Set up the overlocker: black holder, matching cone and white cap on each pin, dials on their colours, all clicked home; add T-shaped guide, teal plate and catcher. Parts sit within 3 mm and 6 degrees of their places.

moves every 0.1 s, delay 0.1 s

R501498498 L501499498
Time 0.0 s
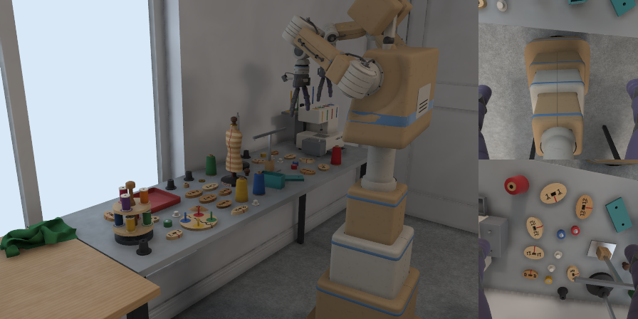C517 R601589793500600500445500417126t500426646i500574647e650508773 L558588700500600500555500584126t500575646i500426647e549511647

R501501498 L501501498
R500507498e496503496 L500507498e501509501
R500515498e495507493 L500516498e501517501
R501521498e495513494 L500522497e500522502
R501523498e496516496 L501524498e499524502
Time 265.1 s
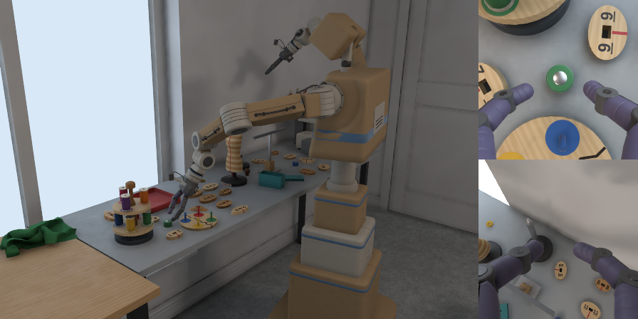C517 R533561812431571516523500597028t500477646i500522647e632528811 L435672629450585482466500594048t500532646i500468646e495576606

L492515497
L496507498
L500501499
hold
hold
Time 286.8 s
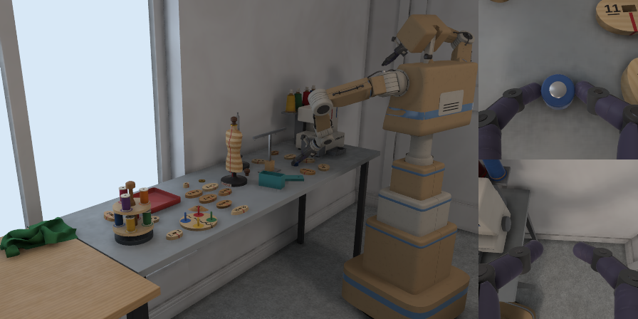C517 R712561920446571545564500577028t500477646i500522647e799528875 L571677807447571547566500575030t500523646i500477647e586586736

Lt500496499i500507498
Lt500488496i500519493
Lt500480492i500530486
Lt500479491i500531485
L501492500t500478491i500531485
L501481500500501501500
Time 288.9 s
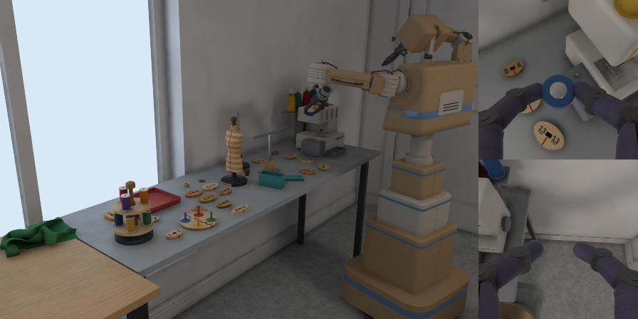C517 R712561920446571545564500577028t500477646i500522647e799528875 L593616840476571567594500533025t500521646i500480646e585555746

L523468533500513499500e509482525
L524472535500512499500e511483528
L525476536501512500500
L526482537501511500500
L527487538501511500500
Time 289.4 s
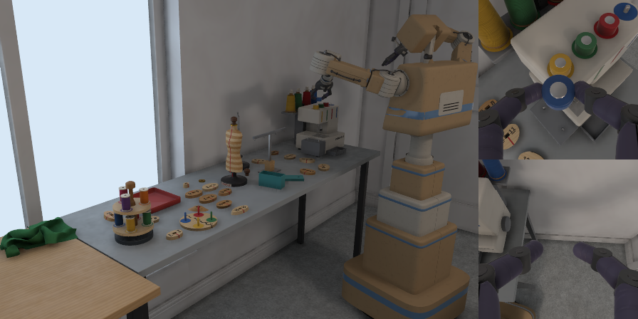C517 R712562921446571545564500577028t500477646i500522647e799528875 L607600859493571570600500510025t500521646i500480646e590546760

L528492541501511500500
L528497540501510500500
L527502539501510500500
L526507537501509500500
L522513531501507500500
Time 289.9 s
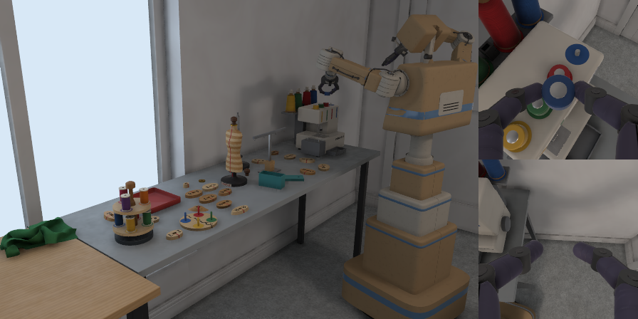C517 R712562921446571545564500577028t500477646i500522647e799528875 L622598882507571570599500490025t500521646i500480646e601545780

L513517518501505500500
L506515508501504500500
L501507501
L499501498
hold
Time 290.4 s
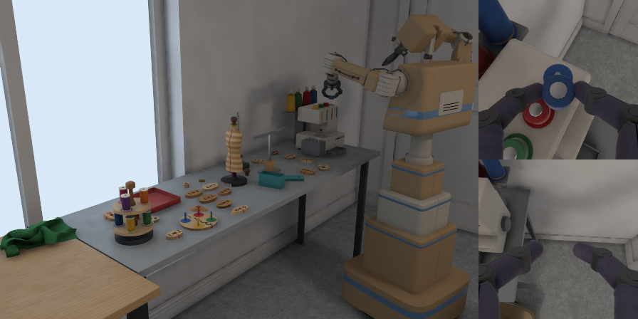C517 R712562921446571545564500577028t500477646i500522647e799528875 L629605892514571569598500480025t500521646i500480646e607550789

hold
hold
hold
hold
L499499497
hold
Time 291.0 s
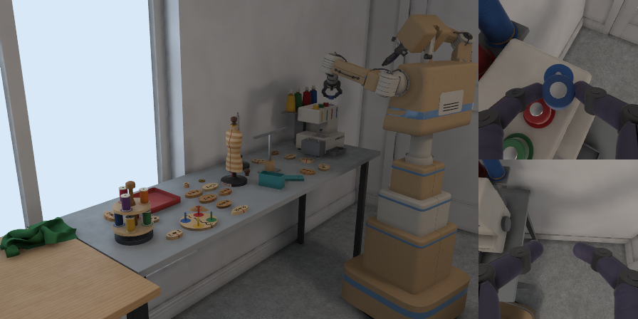C517 R712562921446571545564500577028t500477646i500522647e799528875 L629605892514570570598500480025t500521646i500480646e607550789

hold
hold
L502500508e512497511
L504502517e520497517
L505505517501500501500e520501518
L503507513e516502513
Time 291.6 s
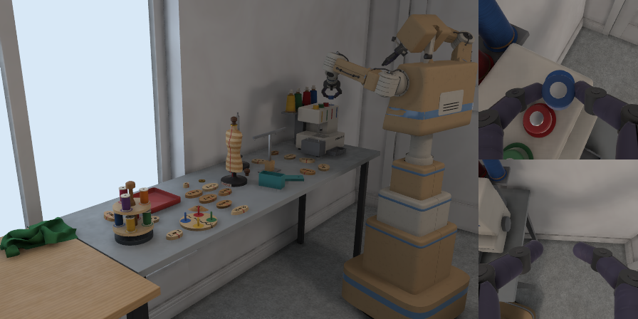C517 R712561921446571545564500577028t500477646i500522647e799528875 L629605895514570570598500480025t500521646i500480646e611549793

L501508508e511504509
L501509503e507506507
L501509500e504507505
L500507499e503506504
L500506498e502505503
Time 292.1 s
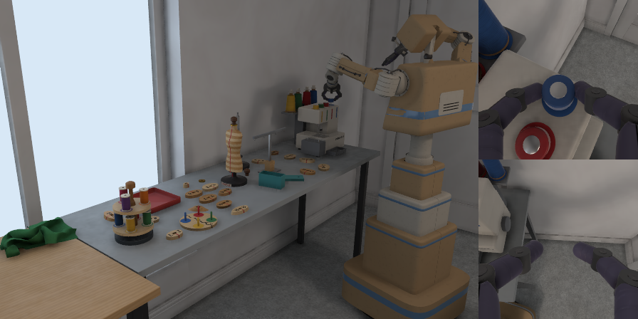C517 R712562921446571545564500577028t500477646i500522647e799528875 L631610901514570570598501480025t500521646i500480646e615551797

L500507498e502504502
Le501504501
hold
hold
hold
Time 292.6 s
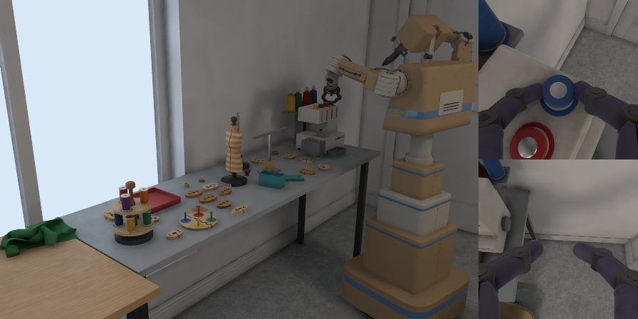C517 R712561921446571545564500577028t500477646i500522647e799528875 L631614901514570570598501480025t500521646i500480646e615552797

L500502498t500467482i500545472
L500505498t500457471i500556454
L500508499t500456470i500557452
L499512498
L499515498t500458472i500558452
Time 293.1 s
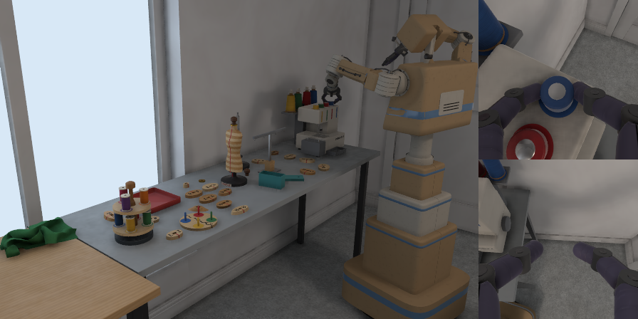C517 R712561920445571545564500577028t500477646i500522647e799528875 L631615902514569571598501480024t500519644i500479646e615553797

L498518498i500558451
hold
L499499499500500500500
hold
hold
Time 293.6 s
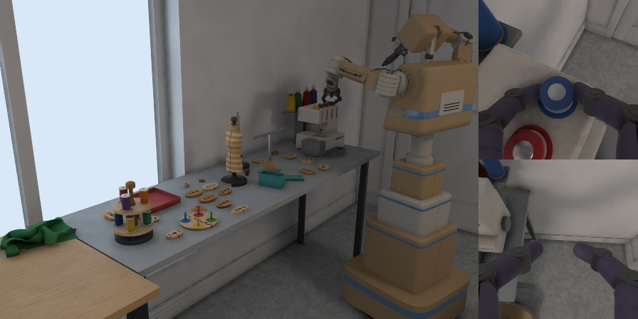C517 R712562921446571545564500577028t500477646i500522647e798528875 L631616902514569572598501480023t500519644i500480645e615554797

L499500499
hold
L499500499
L499500498
L498500497498500500500
L498499496
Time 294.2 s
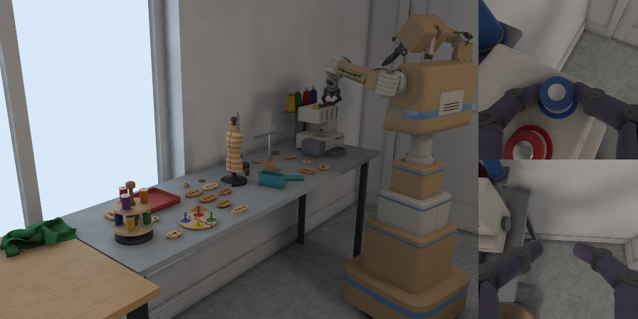C517 R712562921445571545564500577028t500477646i500522647e799528875 L631616902514568572598501480023t500519644i500480645e615554797

L498498496498500500500
L498496496
L498496496500500500500
hold
hold
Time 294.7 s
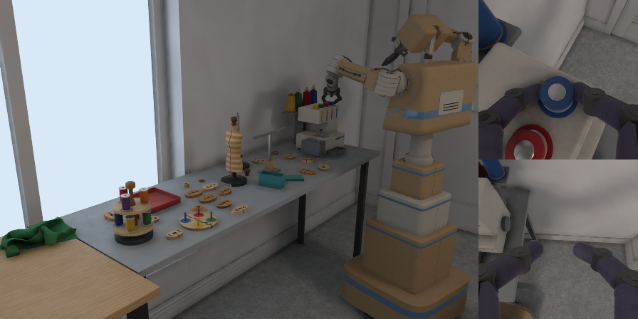C517 R712562921446571545564500577028t500477646i500522647e799528875 L631616902514570570598501480023t500519644i500480646e616553797

hold
Lt500469483i500546471
Lt500490497i500516495
Lt500501500i500499500
Lt500503500i500497500
Lt500503499i500496499
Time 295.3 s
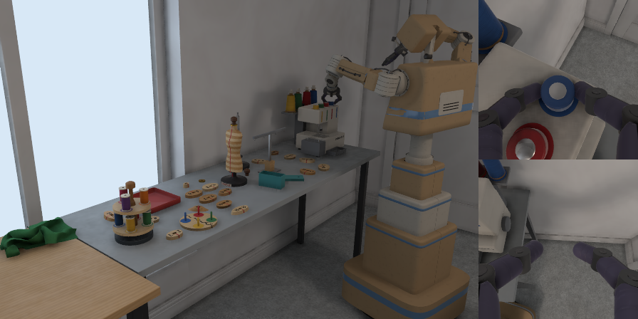C517 R712561921445571545564500577028t500477646i500522647e799528875 L631615902514570570598501480028t500522645i500478647e615553797

Lt500502499
Li500498500
hold
L500496498
L500485498
L500471497500499500500
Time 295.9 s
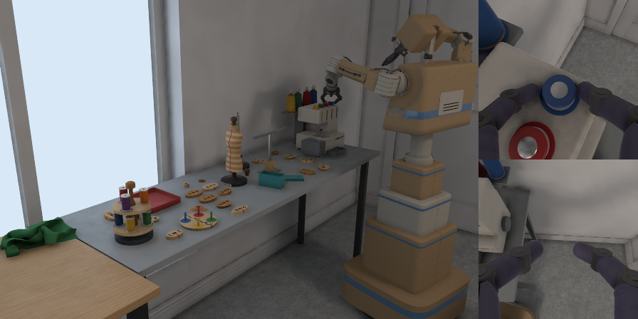C517 R712562921446571545564500577028t500477646i500522647e799528875 L631615901514570570598501480034t500525644i500475646e615552797

L498458493500497500500t500500501i500498500
L494452489500495500500t500502501
L489451483500493500500t500503501
L486453476500493500500t500503501
L481458470499493500500
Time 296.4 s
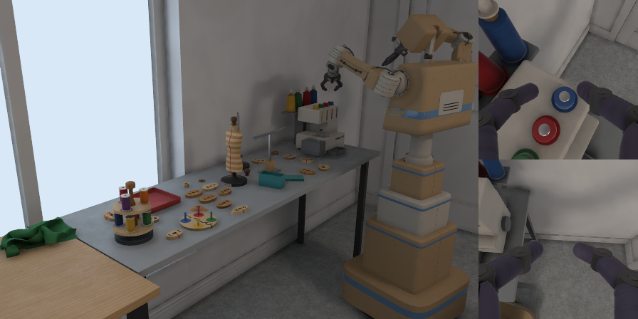C517 R712562921445571545564500577028t500477646i500522647e799528875 L629596899510570571599501486036t500526645i500473646e615539791

L478463467499492499500
L476467463499491499500
L474471460499491500500
L473475458499492500500
L472479457500492500500
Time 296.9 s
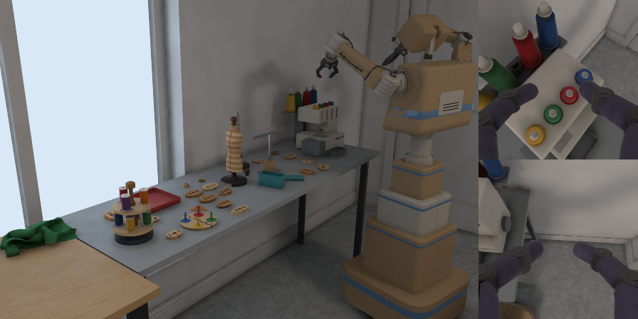C517 R712562921445571545564500577028t500477646i500522647e799528875 L616574879498570571600500503039t500528646i500473646e608526775

L471482456500491500500
L471484456499491500500
L470484455499491500500
L470486456499492500500
L470487455499492500500
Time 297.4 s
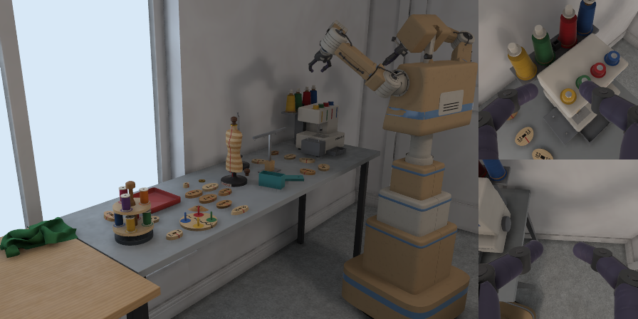C517 R712561921445571545564500577028t500477646i500522647e799528875 L601565858488570570598500517039t500528646i500473646e600523754

L471489456499492500500
L471492457499493500500
L473497459499494500500
L479505468499495500500e496508477
L487510480499496500500
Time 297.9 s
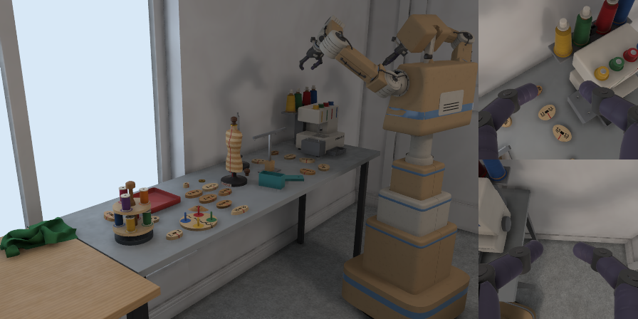C517 R712561920445571545564500577028t500477646i500522647e799528875 L583559833477570567595500532039t500528646i500473646e596526734

L495507490
hold
hold
hold
hold
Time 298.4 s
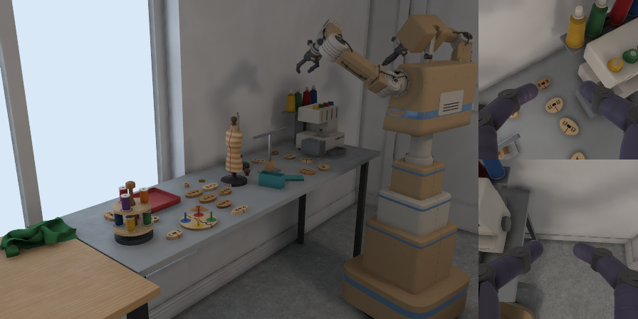C517 R712562921446571545564500577028t500477646i500522647e799528875 L580562827475571566594500535039t500528646i500473646e595528730

hold
L501498500
hold
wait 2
L501499499
B499503501
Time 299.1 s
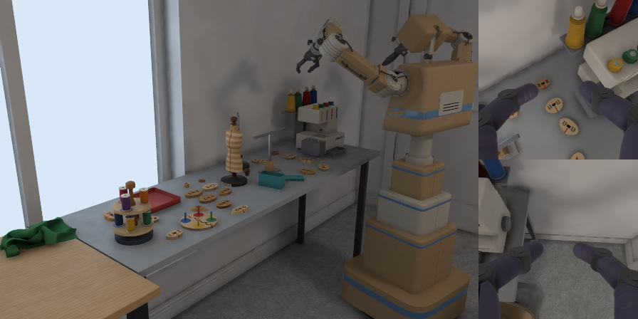C517 R712561920446571545564500577028t500477646i500522647e799528875 L580562827475571566594500535039t500528646i500473646e595528730

B498509502
B496514503
B494520504
B492525506
B491530507
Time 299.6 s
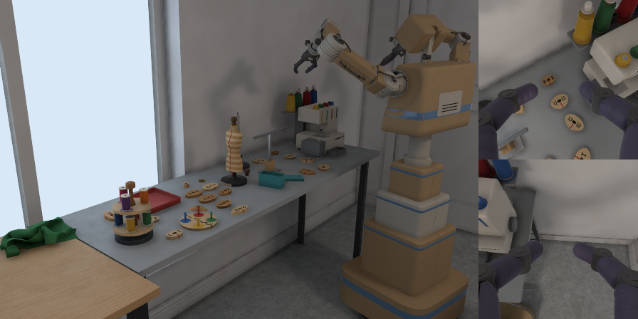C517 R706562915445571544563500578028t500477646i500522647e794528871 L575562820474571566593500536039t500528646i500473646e592528724

B490536508
B489540508
B487544510
B486547511
B485551511
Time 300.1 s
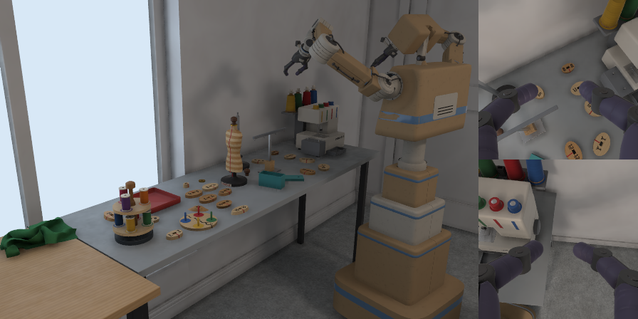C517 R687562896444571542560500580028t500477646i500522647e778528856 L560562798472571565592500539039t500528646i500473646e581528703

B484555512
B483557513
B482558513
B482560513
B482561514
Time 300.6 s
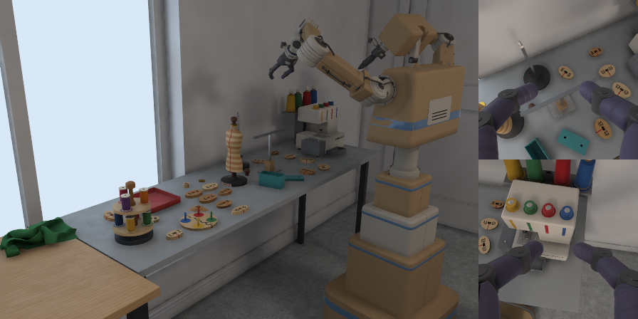C517 R662562869442571540556500583028t500477646i500522647e755528834 L539562764469571563590500544039t500528646i500473646e565528672

B482560514
B481562514
L501499498 B482561513
B483560513
B483558513
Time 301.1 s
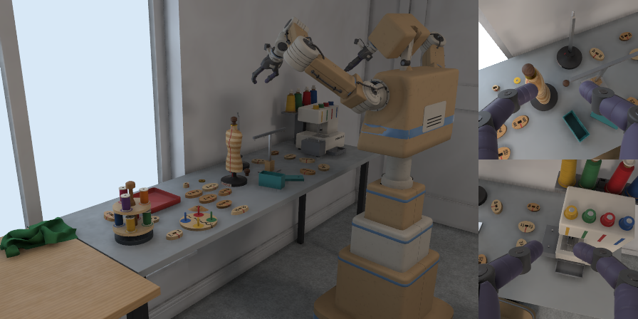C517 R635561837440571537552500585028t500477646i500522647e731528807 L518562726466571562587500548039t500528646i500473646e549528635

B483557513
B484555512
B485551511
B486548511
B487544510
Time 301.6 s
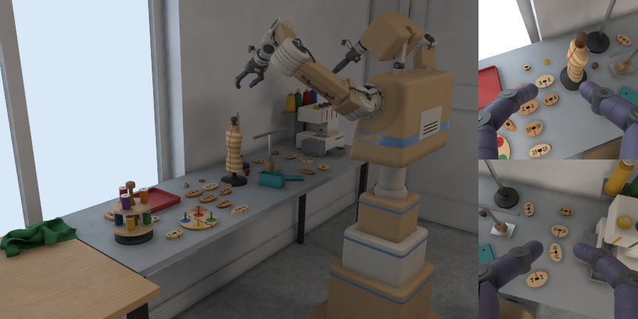C517 R615561811438571534548500588028t500477646i500522647e710528783 L503562695463571560585500552039t500528646i500473646e537528602

B488539508
B489535508
B491530507
B493525506
B495520504
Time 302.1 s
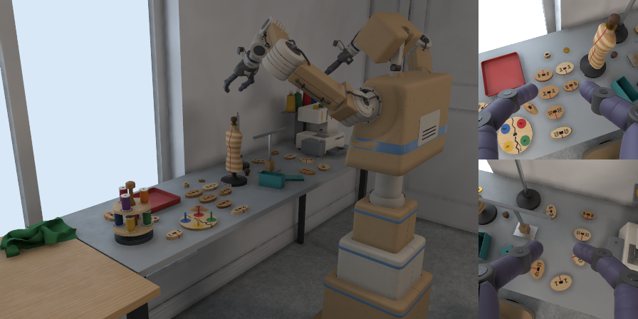C517 R601561790437571532545500589028t500477646i500522647e696528765 L493562671461571559584500555039t500528646i500473646e529528579

B496515503
B497508502
hold
hold
hold
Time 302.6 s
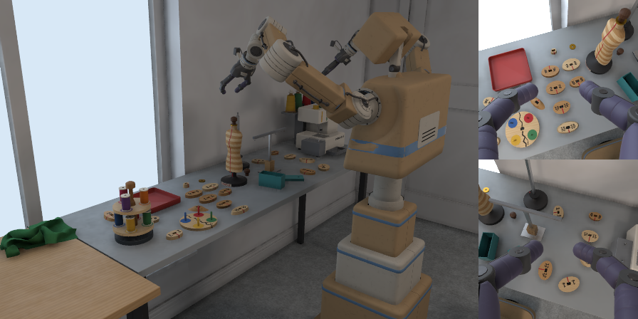C517 R596561783437571531544500590028t500477646i500522647e692528759 L490562663461571559583500556039t500528646i500473646e527528572

hold
hold
hold
hold
hold
R493508496500501500500t500497500i500503500
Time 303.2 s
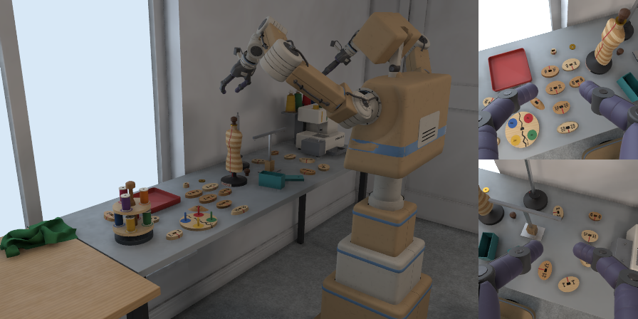C517 R596561784437571531544500590028t500477646i500522647e692528759 L490562663460571558583500556039t500528646i500473646e527528572

R485518493500502500500
R478529490500502500500
R475537488500503500500
R473542487500504500500
R473543487500504501500
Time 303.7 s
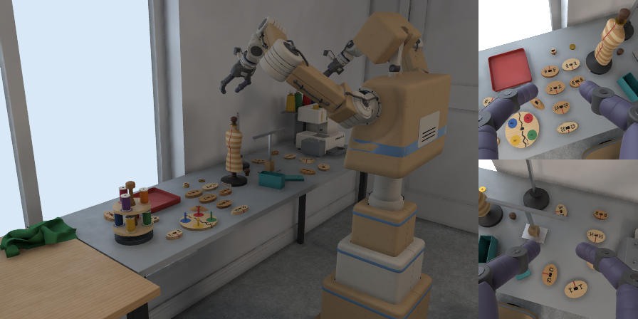C517 R589572781438571533547500588034t500474646i500525647e684529762 L490562663460571558583500556039t500528646i500473646e527528572

R473544487500504501500e462507503
R473543488500504500500
R473543488500505500500
R473544489500505501500
R473544490501504501500
